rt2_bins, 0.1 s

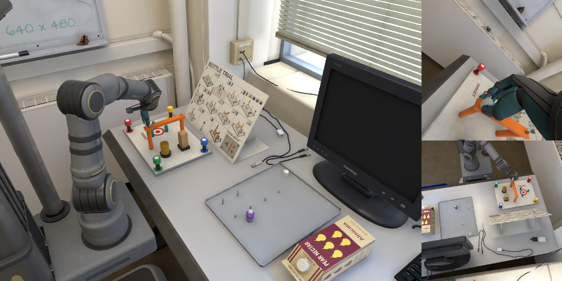R 343 324 879, 0 0 -100, 21 98 0, 11, tips 12 27 104, 20 50 105, 5 51 105. Base. Camera 18 -670 1541, 43 68 -60, 84 -54 -1

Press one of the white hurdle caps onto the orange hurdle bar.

0 128 128 125 128 128 128 255 128 128 127 128 128 128 128 128 128 128 128 128
